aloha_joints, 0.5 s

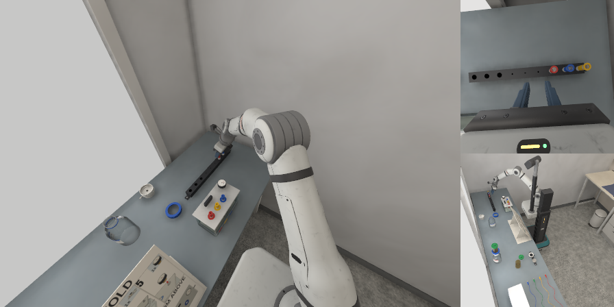R joints -51 46 82 22 38 -57, 458 565 139, 0 36 -93, 100 2 0, 31. Torso joints 523. Base. Head 33 46. Camera -9 194 755, 59 37 -72, 54 -84 0
[-0.882, 0.798, 1.436, 0.391, 0.656, -0.986, 0.28, 0.523, 0.000, 0.000, 0.000, 0.567, 0.804]

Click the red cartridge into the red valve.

[-0.863, 0.982, 1.166, 0.376, 0.724, -0.976, 0.28, 0.523, 0.000, 0.000, 0.000, 0.567, 0.804]
